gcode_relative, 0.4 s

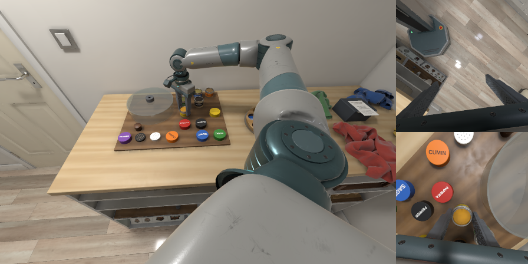R 550 -490 48, 0 0 -100, 99 -12 0, 55. L 379 423 272, 0 0 -100, 0 100 0, 128. Base. Head -51 49. Camera 104 -61 573, 42 -51 -75, -77 -64 0

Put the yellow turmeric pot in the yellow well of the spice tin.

T1 G91 G1 X-3.1 Y-3.6 Z5.6 A0.1 B0.1 C0.0 S44.6
